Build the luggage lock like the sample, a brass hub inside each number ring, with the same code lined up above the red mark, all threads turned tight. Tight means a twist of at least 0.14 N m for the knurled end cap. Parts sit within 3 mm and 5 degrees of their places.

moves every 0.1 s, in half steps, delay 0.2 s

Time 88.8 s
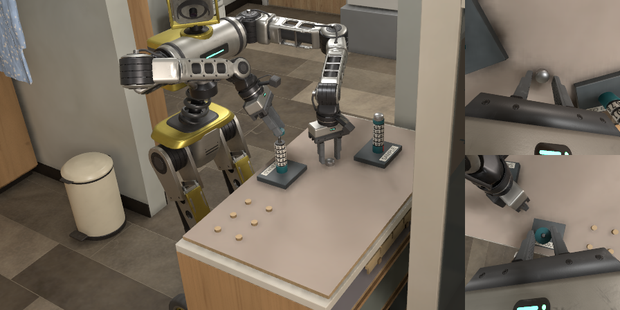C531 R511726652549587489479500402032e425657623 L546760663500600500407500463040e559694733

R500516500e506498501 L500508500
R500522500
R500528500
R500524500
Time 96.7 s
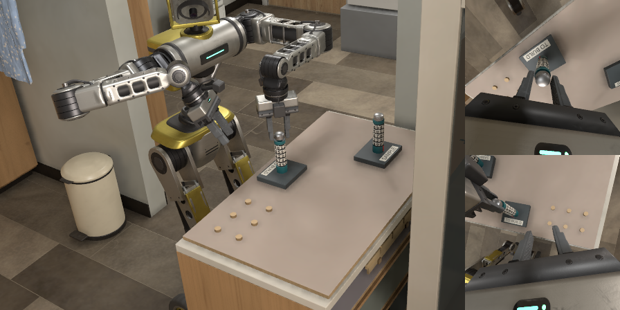C531 R475714628549586489479500402040e377676627 L510731652500600500597500523035e545684715

L501498502500396500500
L500498500500396500500
L500500500500398500500
L500500500500398500500
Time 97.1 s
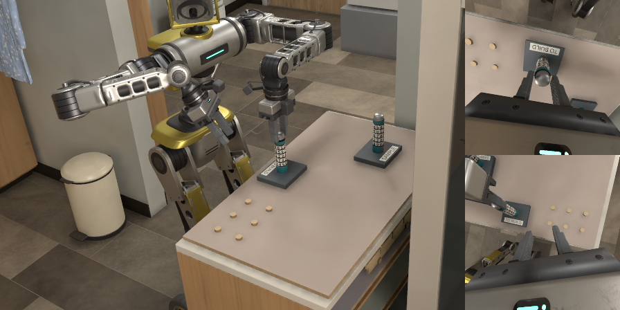C531 R475714628549586489479500402040e377676627 L510731653500600500553500585035e545683715

L500500500500396500500
L500500500500396500500
L500500500500396500500
L501500502500396500500
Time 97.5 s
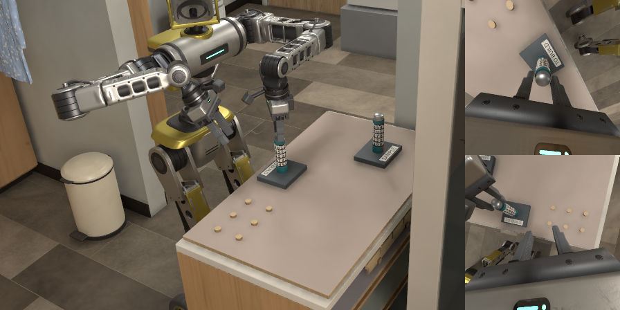C531 R475714628549586489479500402040e377676627 L510731653500600500479500598035e545682715

L501500502500396500500
L500500500500396500500
L500500500500396500500
L498500501500396500500
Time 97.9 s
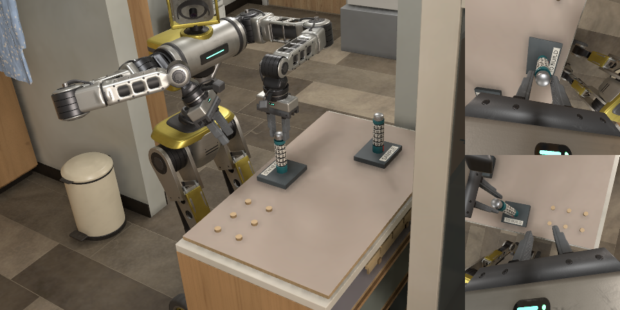C531 R475714628549586489479500402040e377676627 L510731653500600500416500554035e545681716

L498500501500396500500
L500500500500396500500
L500500500500398500500
L500498500500398500500
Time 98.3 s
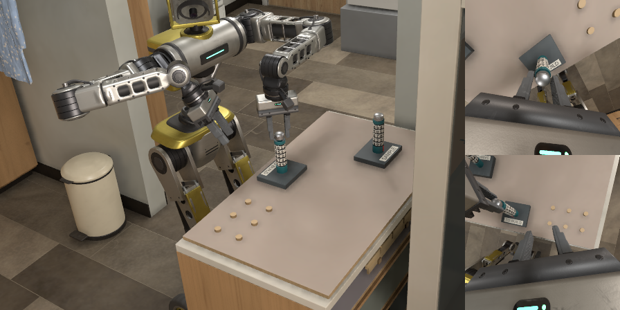C531 R475714628549586489479500402040e377676627 L510731653500600500402500479035e545679716

L500498500500396500500
L500500500500396500500
L499502498500400500500
L499500498500418500500
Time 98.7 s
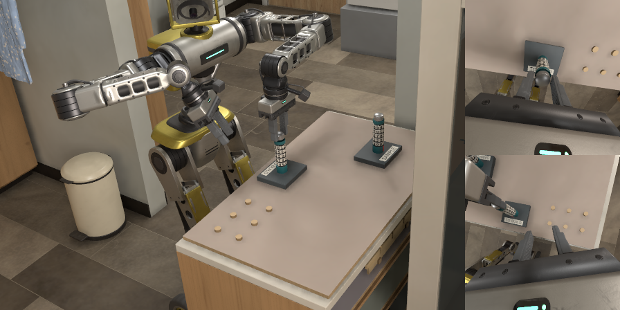C531 R475714628549586489479500402040e377676627 L510730653500600500445500417035e545678716

L500500500500440500500e497488499
L500500500500468500500
hold
hold
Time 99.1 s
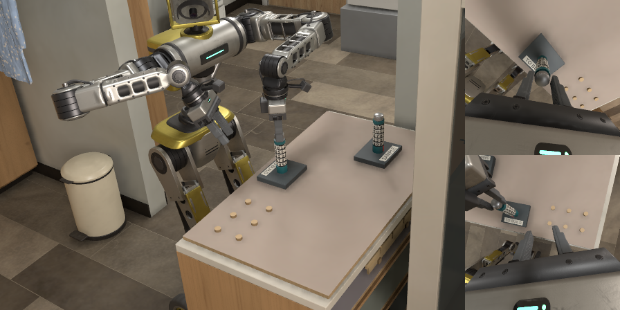C531 R475714628549586489479500402040e377676627 L510731653500600500503500400035e544676716

L500500500500500500466
hold
hold
hold
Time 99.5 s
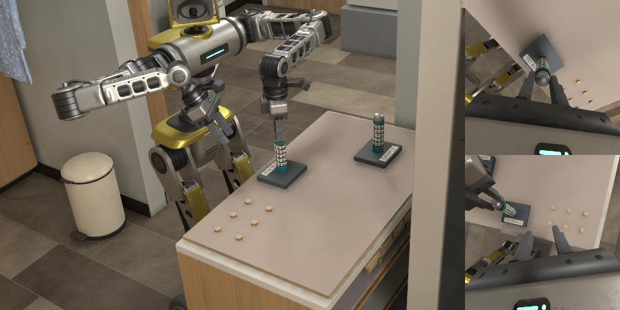C531 R475714628549586489479500402040e377676627 L510730653500600500508500400026e544675716

L500500500500504500500
L500500500500526500500
L500500500500552500500
L500500500500578500500
L500500500500594500500
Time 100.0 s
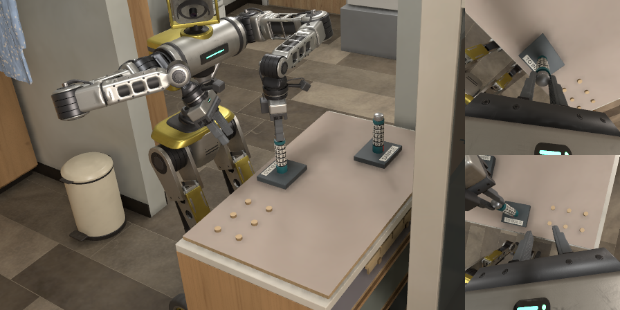C531 R475714628549586489479500402040e377676627 L510730653500600500500500400026e544676716

L500500500500602500500
L500500500500604500500
L501500502500604500500
L501500502500604500500
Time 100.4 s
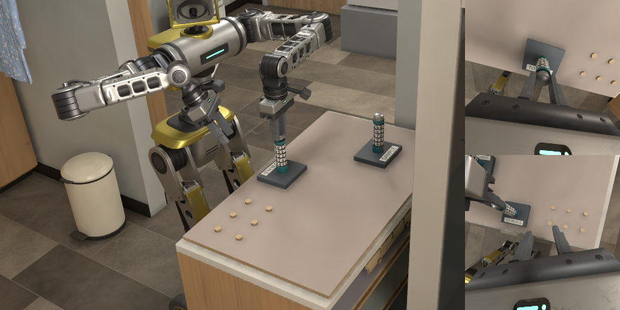C531 R475714628549586489479500402040e377676627 L510731653500600500438500421026e545677716

L501500502500604500500
L502500499500602500500
L502500499500602500500
L502500499500604500500
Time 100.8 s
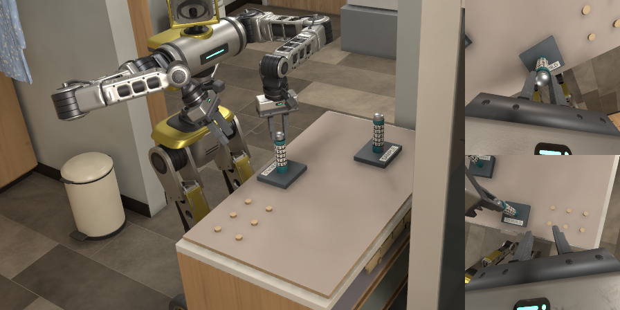C531 R475714628549586490479500402040e377676627 L510731653500600500402500478026e545679716

L502500499500604500500
L502500499500604500500
L502500499500604500500
L502500499500602500500
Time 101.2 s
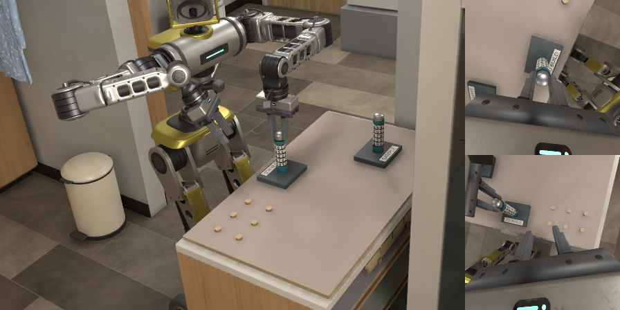C531 R475714628549586489479500402040e377676627 L510731653500600500420500561026e545681715

L502500499500602500500
L502500499500604500500
L502500499500604500500
L501500497500604500500
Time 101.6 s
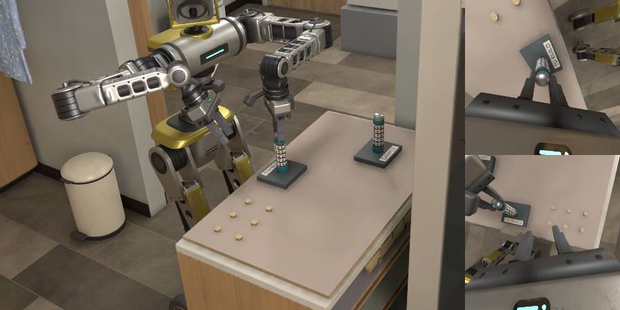C531 R475714628549586489479500402040e377676627 L510731653500600500485500599026e545682715

L501500497500604500500
L501500497498602501500
L499500498500602500500
L499500498500604500500
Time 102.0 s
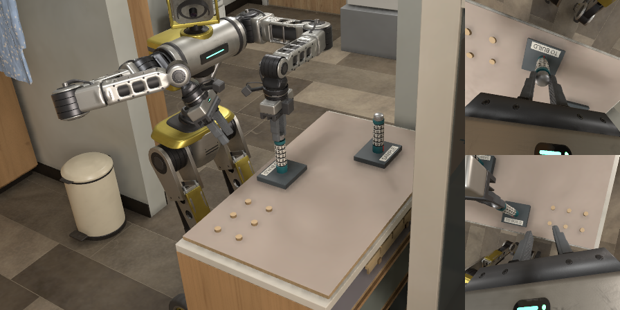C531 R475714628549586489479500402040e377676627 L510731653500600500559500580026e545683715

L499500498498604501500
L499500498500600500500
L499500498500586500500
L499500498498568501500
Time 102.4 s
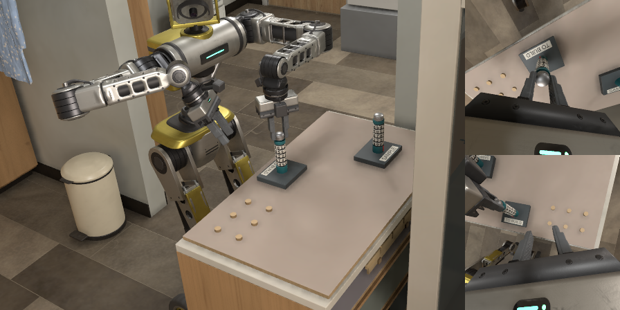C531 R475714628549586489479500402040e377676627 L510731653500600500599500516026e545684715

L499500498500538500500
L499500498500512500500
hold
hold
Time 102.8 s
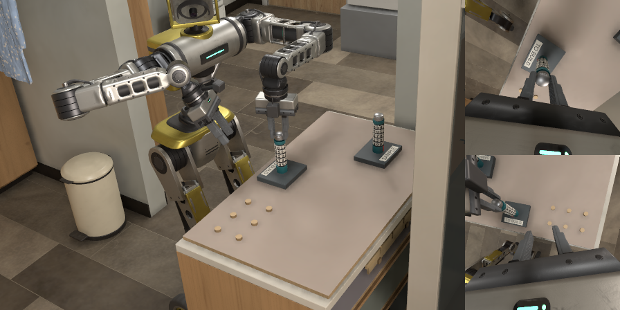C531 R475714628549586489479500402040e377676627 L510731653501600500594500467026e545684715

L499500498500500500510
L499500498498500501508
hold
hold
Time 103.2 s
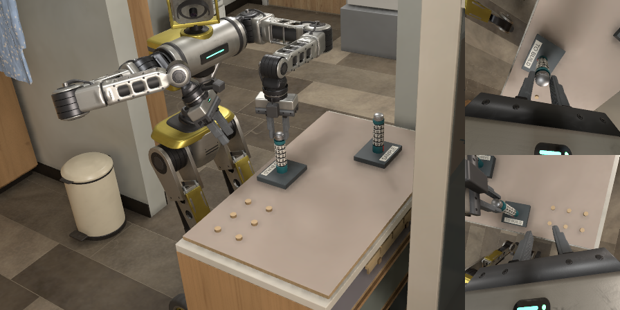C531 R475714628549586489479500402040e377676627 L510731653501600500594500466031e545684715

L501500502500486500500
L501500502500460500500
L500500500500434500500
L500500500501412502500
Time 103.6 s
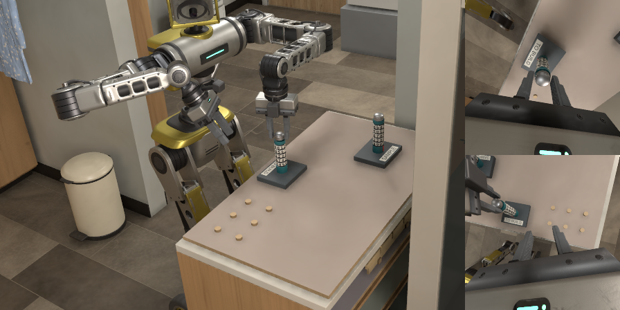C531 R475714628549586489479500402040e377676627 L510731653500600499595500470034e545684715

L500500500501400502500
L502500499500396500500
L500500500500396500500
L500500500500396500500
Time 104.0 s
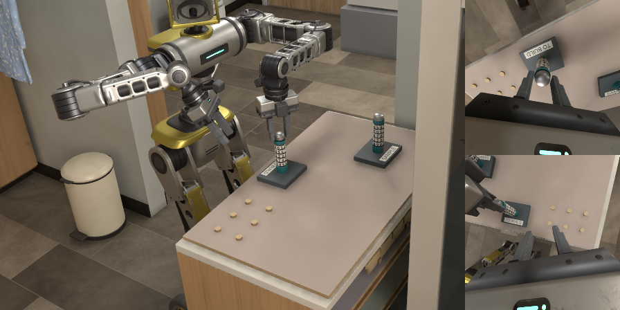C531 R475714628549586489479500402040e377676627 L510731653500600500592500539034e545684715

L501498502500396500500
L501498502500396500500
L500500500500396500500
L500500500500396500500
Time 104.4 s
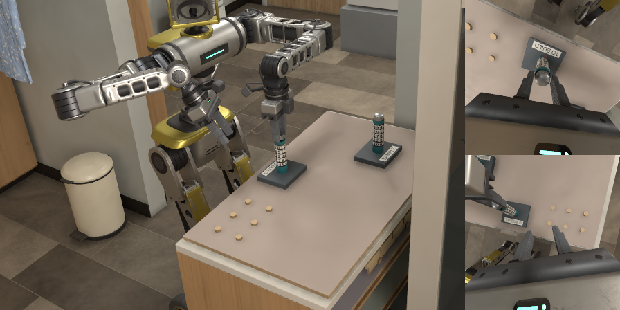C531 R475714628549586489479500402040e377676627 L510731653500600500537500593034e545683715

L500500500500396500500
L501500502500396500500
L500500500500396500500
L500500500500396500500
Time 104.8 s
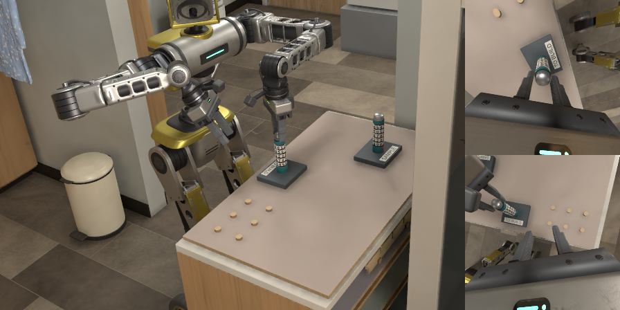C531 R475714628549586489479500402040e377676627 L510731653500600500461500592034e545682715

L500500500500396500500
L500500500500396500500
L500500500500396500500
L498500501500396500500
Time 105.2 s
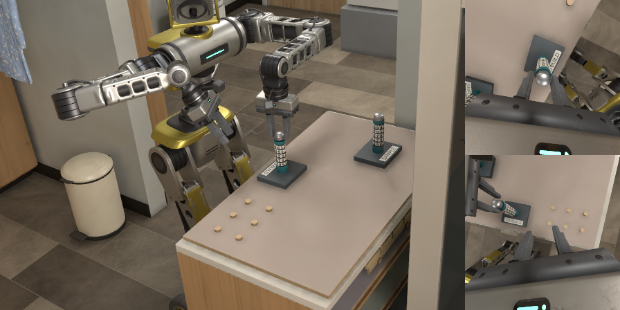C531 R475714628549586489479500402040e377676627 L510731653500600500407500538034e545681715

L498500501500396500500
L500500500500396500500e499486503
L500500500500396500500
L500498500500394500500
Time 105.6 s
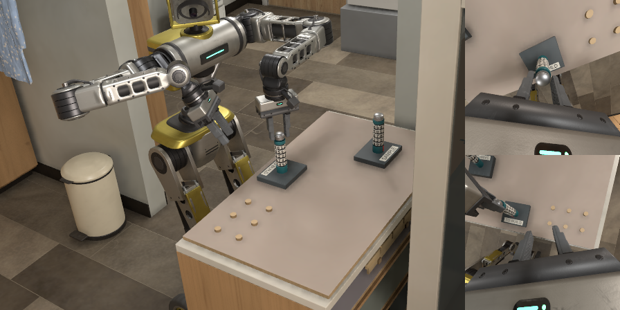C531 R475714628549586489479500402040e377676627 L510731653500600500404500471034e545680716

L500500500500396500500
L500500500500396500500
L500500500500408500500
L500500500500428500500
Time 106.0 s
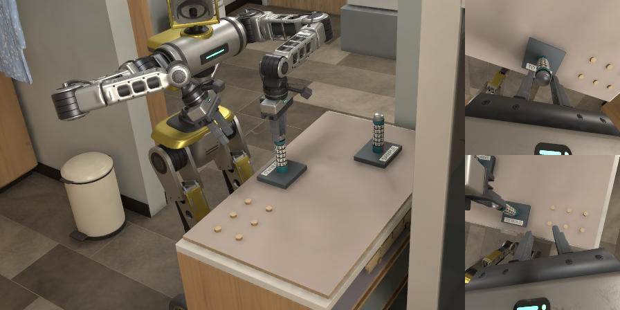C531 R475714628549586489479500402040e377676627 L510731653500600500462500408034e545677716

L500500500500454500500
L500500500500480500500
hold
hold
